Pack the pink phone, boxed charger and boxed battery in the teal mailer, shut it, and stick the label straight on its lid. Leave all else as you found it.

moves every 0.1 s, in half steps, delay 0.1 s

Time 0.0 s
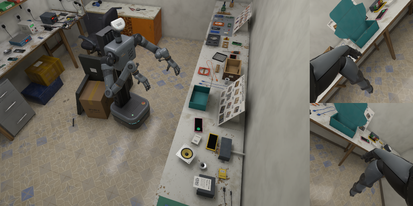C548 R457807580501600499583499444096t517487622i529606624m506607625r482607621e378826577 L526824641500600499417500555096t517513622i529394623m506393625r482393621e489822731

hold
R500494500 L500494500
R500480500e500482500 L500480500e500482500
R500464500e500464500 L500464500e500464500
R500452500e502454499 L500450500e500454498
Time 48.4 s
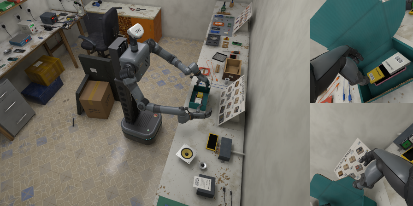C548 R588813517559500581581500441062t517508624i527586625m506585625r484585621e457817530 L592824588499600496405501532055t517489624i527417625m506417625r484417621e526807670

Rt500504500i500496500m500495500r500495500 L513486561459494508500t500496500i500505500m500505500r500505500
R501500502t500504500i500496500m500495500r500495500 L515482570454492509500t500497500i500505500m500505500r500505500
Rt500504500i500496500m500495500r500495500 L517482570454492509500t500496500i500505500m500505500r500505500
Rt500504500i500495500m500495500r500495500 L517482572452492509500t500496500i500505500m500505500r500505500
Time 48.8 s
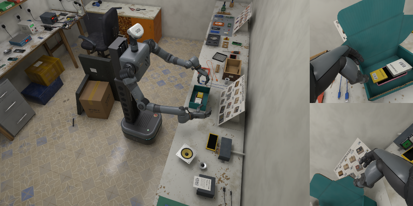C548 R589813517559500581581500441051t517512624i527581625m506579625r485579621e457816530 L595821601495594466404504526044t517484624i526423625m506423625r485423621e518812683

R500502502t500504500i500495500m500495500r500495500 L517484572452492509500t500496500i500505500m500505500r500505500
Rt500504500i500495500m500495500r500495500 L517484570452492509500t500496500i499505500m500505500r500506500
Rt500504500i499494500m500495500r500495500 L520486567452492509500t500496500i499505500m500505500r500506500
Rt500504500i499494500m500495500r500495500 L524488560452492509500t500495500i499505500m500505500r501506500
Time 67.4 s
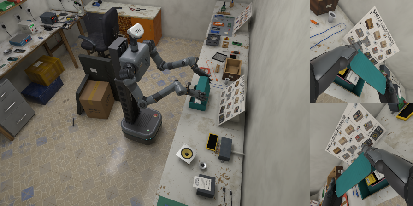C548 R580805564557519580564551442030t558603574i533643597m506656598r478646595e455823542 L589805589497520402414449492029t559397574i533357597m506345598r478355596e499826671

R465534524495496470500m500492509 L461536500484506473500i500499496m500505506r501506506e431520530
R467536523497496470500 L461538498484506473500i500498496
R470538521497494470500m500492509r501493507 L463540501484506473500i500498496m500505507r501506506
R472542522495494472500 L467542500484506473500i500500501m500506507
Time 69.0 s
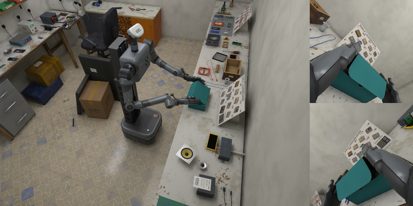C548 R564825565561499579579498439025t558603574i533643597m506646608r479640601e425828540 L576826597501499400400502499025t558397574i533357596m506353608r478359600e481825699

R490486456502498507500m500504496r500503497 L517488539502502507500m500500499r500498498
R493490471m500507493r500504496 L512490526m500495494r500497497
Rm500507493 L506496510m500493493
Rm500504496r500502498 Lm500494494
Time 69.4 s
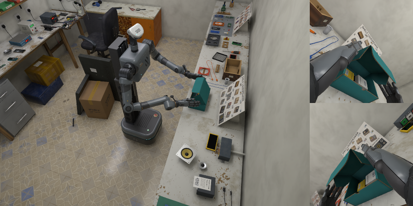C548 R562823558560501580580501440027t558603574i533643597m506650604r478643598e424825532 L578824603500501400400499500026t558397574i533357596m506352606r478357598e484820707

Rm500502498
hold
hold
R509486498504500507500 L491496512504510499500
R517474496506500516500 L481490526510520501500
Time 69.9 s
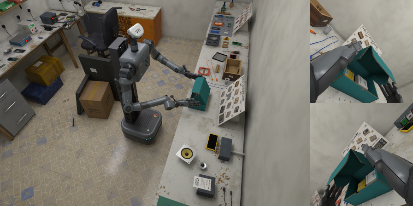C548 R562823558560500580580501440028t558603574i533643597m506653602r478644597e424825532 L578824604500501400400499500028t558397574i533357596m506347602r478356597e485819707

R524466496507500520500 L479490534512522501500
R524468496507500520500 L480490536512522501500
R522464493507500520500 L480488538515524500500
R527460492509500523500 L475484541517528498500
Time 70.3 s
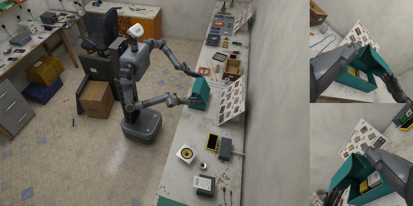C548 R567817557560504580579515440028t558603574i533643597m506653602r478644597e428826535 L573822609485508402401498515028t558397574i533357596m506347601r478356597e502792724

R531452491510500527500 L470482544517532498500
R534448494509500529500 L468482544518534501500
R534448494509500529500 L468484537518534501500
R535448492511500530500 L468486529519536499500
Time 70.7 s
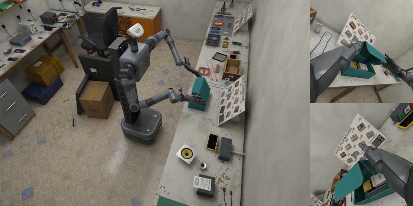C548 R573808556558510580574534442028t558603574i533643597m506653602r478644597e439825534 L567819618464520409407495536028t558397574i533357596m506347601r478356597e511765727

R535448492511500530500 L468486521519536499500
R535450499509500529500 L467486514519536499500
R535452507509500529500 L467488508519536497500
R535456523510498527500 L468488504519536497500
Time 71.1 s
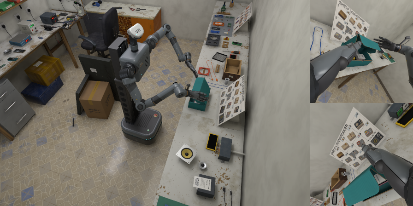C548 R580797555556517581564554445028t558603574i533643597m506653602r478644597e455818530 L559816624443532424419489557028t558397574i533357596m506347601r478356597e512755727

R535460540510500525500 L469488500519536497500
R534468560509500523500 L469488490517536496500
R533474574507500520500 L468488480517534498500
R529478580506500518500 L470488457519534499500
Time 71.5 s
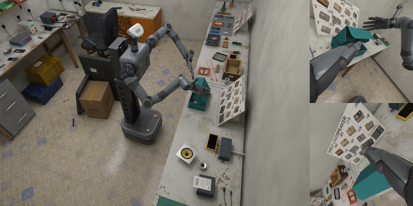C548 R587789563552522583552569450028t558603574i533643597m506653602r478644597e470809531 L551814625427542447435481574028t558397574i533357596m506347601r478356597e515752724

R526480577504500516500 L473488435519532497500
R522484561505500514500 L478488431513526497500
R515490545504500509500 L485490438509518498500
R497500528503500505500 L490494456504510499500
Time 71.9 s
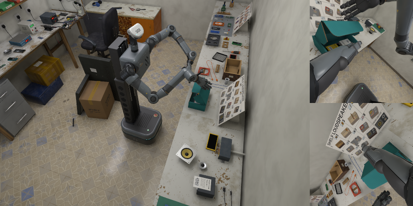C548 R593785579549525584543577452028t558603574i533643597m506653602r478644597e481802538 L545812615418548470453471584028t558397574i533357596m506347601r478356597e524754716

R479512517e486512497 L492496473
R470524511 L493498480
R471532509 L493500478
R473540508 L505498479
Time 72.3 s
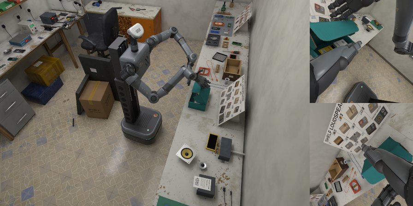C548 R590787583549525584541578453028t558603574i533643597m506653602r478644597e479804539 L544811608417549475457470585028t558397574i533357596m506347601r478356597e529755711

R475542508 L519496480
R480538507 L523496481
R482534506 L523496483
R486522505r500501499 L517496490
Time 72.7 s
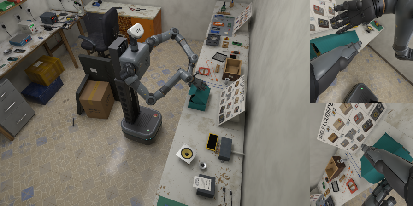C548 R585795585549525584542578453028t558603574i533643597m506653602r478644598e473810539 L546811603417549475457470585028t558397574i533357596m506347601r478357599e531757708

Rr500501498
hold
hold
L510510494
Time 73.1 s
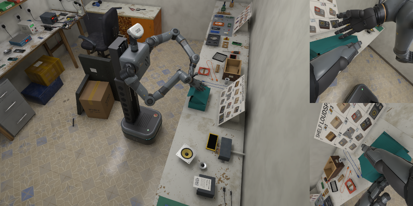C548 R583797585549525584542578453028t558603574i533643597m506653602r478643598e471812539 L549810602417549475457470585028t558397574i533357596m506347601r478356597e532757706

Rr500500499 L519520488
Rr500500501 L526524486
R500502500500500502500 L530522487r500499499
L528518488
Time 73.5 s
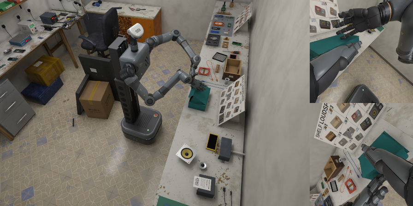C548 R583798585548525584542578453028t558603574i533643597m506653602r478644597e471812539 L552813600417549475457470585028t558397574i533357596m506347601r478357598e534759703

Rr500501498 L523514491r500498497
R495506497r500502497 L511516497r500497497
R489512493 L502518500
R485518492500502500500r500502498 L496518501r500497496
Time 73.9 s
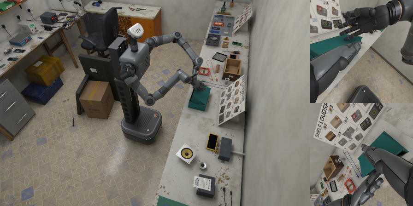C548 R583798585548525584541578453028t558603574i533643597m506653602r478644597e471812539 L556817599417549475457470585028t558397574i533357596m506347601r478358599e536762699

R485520492 L495518503r500497496
R486522497 L495518503m500499499
R490524499 L495514503500498498500
R489526501r500504495 L490500508
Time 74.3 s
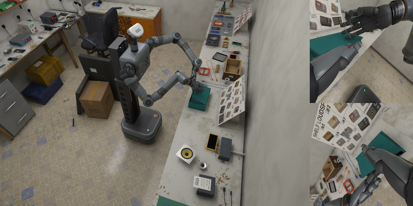C548 R580801584549525584542577452028t558603574i533643597m506653602r478642599e467815539 L555821599416549475457470585028t558397574i533357596m506348602r478356597e536764700

R489528501 L484486514m500499499r500497497
R489532501r499505494 L482480520
R489534501 L484478529
R491532502501502502500 L488476538r500501501
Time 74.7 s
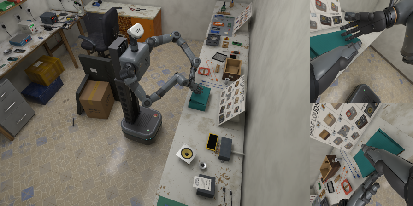C548 R578807585549525584542577452028t558603574i533643597m506653602r478644597e464817539 L552820602417549475456470585028t558397574i533357596m506347601r478353594e534762704

R493530502 L494474546r500502503
R495526503 L499478545r500502502
R495524503 L502482540
R496516501 L504486532
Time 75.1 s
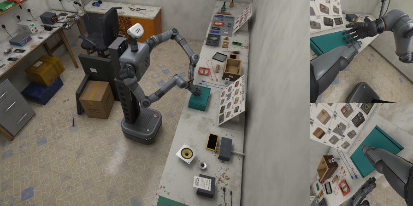C548 R577813585549525583541578452028t558603574i533643597m506653602r478646595e461819540 L550815611417550474456470585028t558397574i533357596m506347601r478355596e529758711

R498514500r500501499 L510488527
R504504499e503498495 L516494527501506496500
R506492500e510494494 L523500531502512490500
R511476497 L529502540502516484500
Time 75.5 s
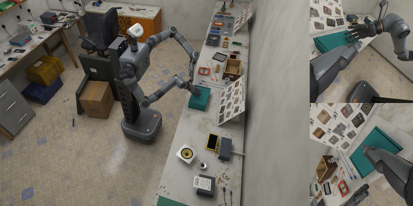C548 R577813585549526583542577451028t558603574i533643597m506653602r478644597e460819539 L552812618418551476457471585028t558397574i533357596m506347601r478355597e527755713

R514462495r500500499 L533502550501520480500
R511458497r500499502 L534502554502522478500
R509460498 L532502552503522480500
R509468496r500499502 L528502542502516484500
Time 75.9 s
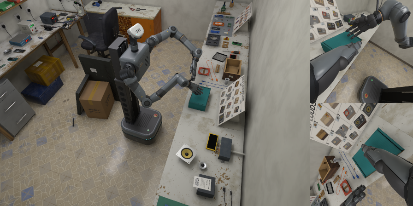C548 R579807585549525583541578452028t558603574i533643597m506653602r478646595e465817539 L559813628423562487465475590028t558397574i533357596m506347601r478355597e527754713

R509476496r500499501 L521502530502512486500
L510502517502508492500
R500494500
Rr500499500
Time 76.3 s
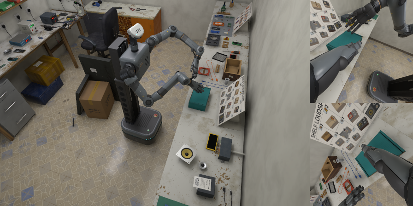C548 R581802584549525583541578452028t558603574i533643597m506653602r478643599e468815539 L563814635429570495471477593028t558397574i533357596m506347601r478355597e527754713

Rr500499500
Rr500499500
Rr500504495
hold
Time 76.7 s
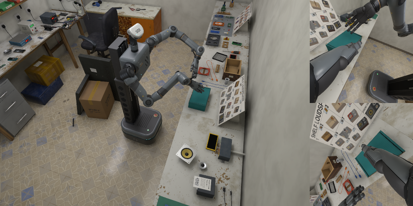C548 R581801584549525583541578452028t558603574i533643597m506653602r479639604e468815539 L563814635428570496472477593028t558397574i533357596m506347601r478355597e527754713

B500500495
B500500485
B500500473
R499500496 L501498496 B500500461
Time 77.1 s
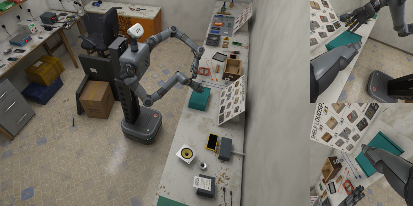C548 R580801582551525583540578452028t558603574i533643597m506653602r479641601e466815538 L563814634428570497473477593028t558397574i533357596m506347601r478355597e528754712

B500500452
R497500495 L499500496 B500500444
L499500498 B500500438
R499500498 B500500432
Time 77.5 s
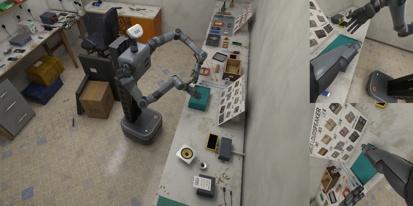C548 R574801565559525576534578448028t558603574i533643597m506653602r479641601e455815534 L564814618428570505484477596028t558397574i533357596m506347601r478355597e539754698

B500500426
L499500498 B500500421
B500500419
B500500418
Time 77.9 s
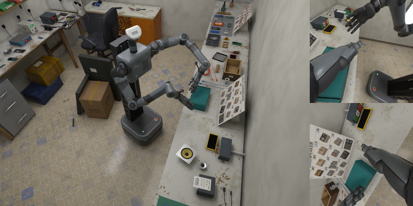C548 R556801533576525560521578441028t558603574i533643597m506653602r479641601e435815531 L559814587431570521507477597028t558397574i533357596m506347601r478355597e553754673

B500500419
B500500420
B500500424
B500500429
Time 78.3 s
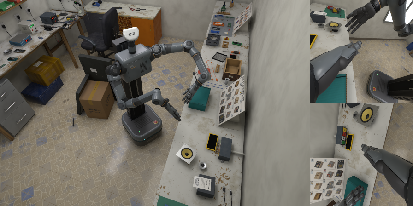C548 R531801505588525541506578438028t558603574i533643597m506653602r479641601e413815533 L546814557438570537529477593028t558397574i533357596m506347601r478355597e561754642

B500500437
B500500444
L501500502 B500500453
R501500502 B500500462
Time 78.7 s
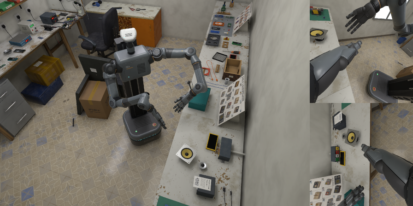C548 R506801488594525523494578438028t558603574i533643597m506653602r479641601e395815538 L531814536447570548547477585028t558397574i533357596m506347601r478355597e562754616

R503500503 L501500502 B500500472
B500500482
R504498501 L503500503
B507500500
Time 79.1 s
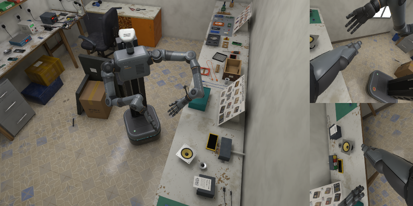C548 R494802482596525514489578439028t558603574i533643597m506653602r479641601e388815541 L523814527452570553554477581028t558397574i533357596m506347601r478355597e561754605

B520500502
B535500501
B546500500
B554500500
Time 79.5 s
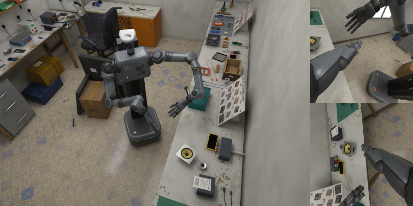C548 R496800476596525514489578438028t558603574i533643597m506653602r479641601e390815534 L525813522452570552554477581028t558397574i533357596m506347601r478355597e563754597

B559500500
L500498502 B558500501
B554500501
B547500501
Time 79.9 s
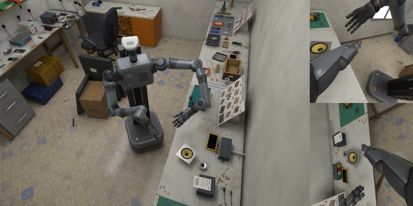C548 R504801451596525514489578439028t558603574i533643597m506653602r478641601e397815511 L533814497451570553554477581028t558397574i533357596m506347601r478355597e570754574

R499498504 B538500500
B525500500
hold
B501500504
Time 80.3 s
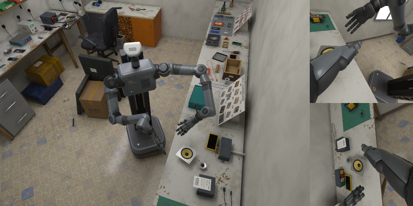C548 R508802436596525514489578439028t558603574i533643597m506653602r478641601e402815495 L537814482451569553554476581028t558397574i533357596m506347601r478355597e575754559

B499500512
B500500523
B500500532
R505504497 L505504497 B500500540
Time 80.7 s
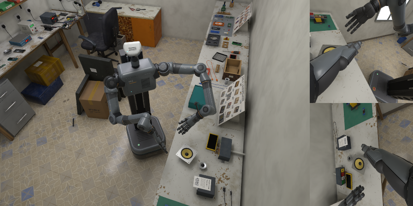C548 R512801438595525517491578438028t558603574i533643597m506653602r478641601e405815493 L540813485450570551552477582028t558397574i533357596m506347601r478355597e575754562

R503500503 L503500503 B500500547
B500500555
B500500561
B500500567
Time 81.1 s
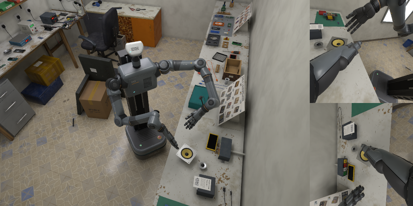C548 R531801448592525530499578437028t558603574i533643597m506653602r478641601e416815489 L552814498443570544540477589028t558397574i533357596m506347601r478355597e576754580

R502500500500498500500 B500500571
B500500576
Rr500499500 B500500580
Rr500503496 L499498504 B500500583
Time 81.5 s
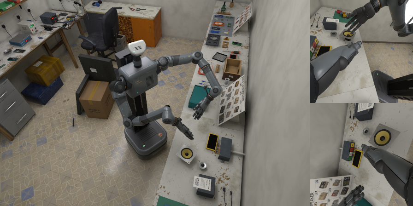C548 R556802469583525549513578439028t558603574i533643597m506653602r478641601e435815485 L566814522435570531521477595028t558397574i533357596m506347601r478355597e573754607

L500500502500498500500 B500500585
L500500502 B500500584
R500500500 B500500584
B500500582
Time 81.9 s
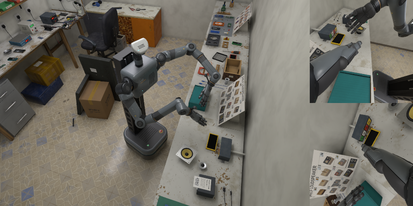C548 R579801500569525568527578444028t558603574i533643597m506653602r479641601e458815485 L576814554430570514496477597028t558397574i533357596m506347601r478355597e561753638

B500500579
B500500576
B500500571
B500500566
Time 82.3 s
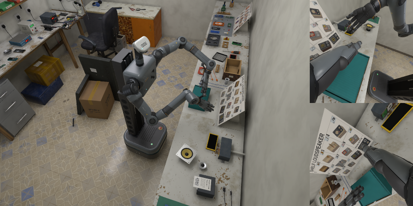C548 R594801534551525582540578452028t558603574i533643597m506653602r478641601e480814491 L578814586428570497473477594028t558397574i533357596m506347601r478355597e543753664

L500500498 B500500559
B500500552
R499500498 B500500545
R499500496 L499498496 B500500537
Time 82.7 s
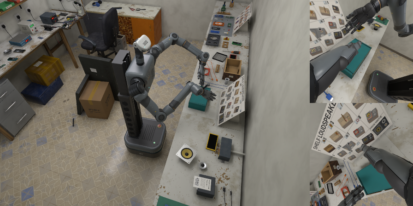C548 R599801562535525590548578460028t558603574i533643597m506653602r478641601e494814499 L574814610430570484457477587028t558397574i533357596m506347601r478355597e526754680

B500500528
L500500498500502500500 B500500520
R501500496500502500500 L500500498 B500500511
R501500496r500499500 L501500496
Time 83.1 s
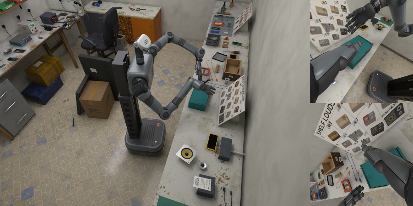C548 R600801575527525593551578464028t558603574i533643597m506653602r478641601e501815504 L570814621432570478450477583028t558397574i533357596m506347601r478355597e516754687

Rr500503496
hold
hold
hold
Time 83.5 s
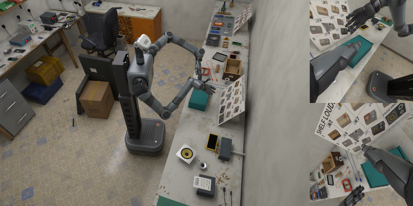C548 R600801576527525593551578464028t558603574i533643597m506653602r479640602e502815504 L570814621432570478449477583028t558397574i533357596m506347601r478355597e516754688

hold
Rt502499501i500499501
Rt517483510i499492509m500495505r500504496
Rt522456528i498480518m500485513r501494506
Rt503427543i497472522m500468520r502483514
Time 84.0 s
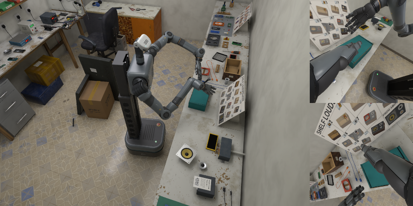C548 R600801576527525593551578464030t562600576i533641599m506652603r478642600e502815504 L570814621432570478449477583028t558397574i533357596m506347601r478355597e516754687

Rt462410541i497472517m500464516r503475517
Rt445426524m500472510r503474514
Ri499491504m500485503r502483507
Rt479480498r501489504
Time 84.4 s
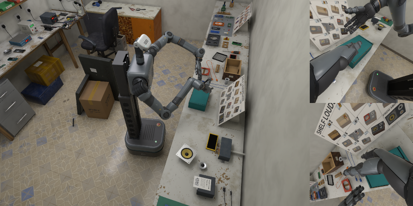C548 R600801576527525593551578464085t544509625i529607623m506614623r481618617e502815504 L570814621432570478449477583028t558397574i533357596m506347601r478355597e516754687

Rt488490497m500497500
R496500491498500500500t491503500i500495501m500494500r501493501
R489502470493498496500t494511501i499489501m500489500r501489500
R479504445487496495500i499489500m500487500r501488500
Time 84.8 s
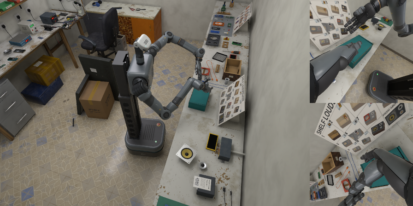C548 R600801575527526593551578464096t519490623i529604624m506606624r482606621e501815504 L570814621432569478449477583028t558397574i533357596m506347601r478355597e516754687

R469506420479494493500t499511500i499492499m500487500r501489500
R464506406475494492500t500509499i499492499m500488500r501488500
R463508402476492490500t500509499i499489500m500488500r501488500
R464508404476492490500t500511500i499488500m500488500r501489500
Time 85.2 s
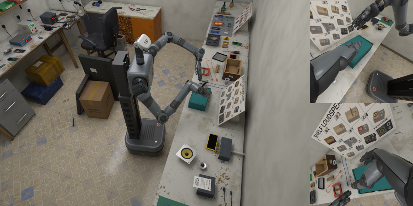C548 R594803559526537589556569455069t517505624i528590625m506590624r483591621e495816494 L570814621432569478449477583028t558397574i533357596m506347601r478355597e516754687

R464508404475494492500t500512500i499488500m500488500r501488500e452490436
R463508404475494492500t500511500i499489500m500489500r501488500
R463508404476492490500t500508500i500495500m500495500r500495500
R463508404476492490500t500502500i500496500m500496500r500496500
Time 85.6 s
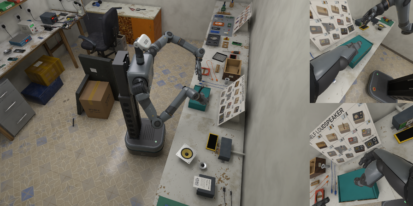C548 R586806538525550583563556447041t517518624i526575625m506575624r485576621e484814480 L570814621432569478449477583028t558397574i533357596m506347601r478355597e516754687

R463508404475494492500t500502500
R464508404473494491500t500504499i500495499
R463508404473492491500t500501500i500499500
R463508404476492490500t500505499i500497499m500498499
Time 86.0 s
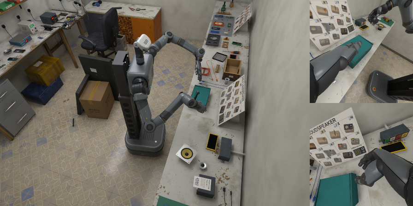C548 R579808517525563573570541441032t517522623i526571625m506571624r485572621e471812470 L570814621432569478449477583028t558397574i533357596m506347601r478355597e516754687

R463508404476494490500t500499500i500502500m500500501
R463510404475494492500m500501500
R464508406475494492500t500498501e432476476
R464508406476494490500
